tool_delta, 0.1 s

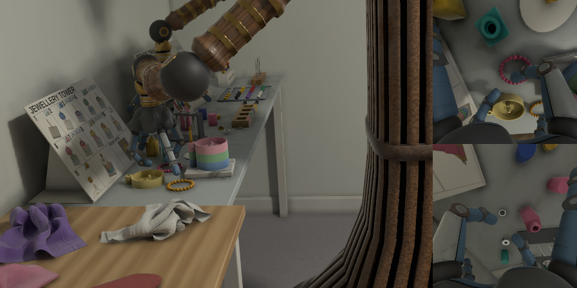R -215 490 2127, 1 100 -1, 18 -1 -98, 50, tips 0 -35 164, 146 0 157, 0 35 164, -146 0 157. L -219 543 1652, 0 100 0, 90 0 44, 38, tips 0 29 163, 146 0 157, 0 -28 163, -146 0 158. Base. Camera 566, -3 29 96, 100 9 0

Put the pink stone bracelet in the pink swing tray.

R499491538502500497500t500500501i500500500m500500501r500500499 L500500500500500500499i500500500m500500500r500500500 B500500500
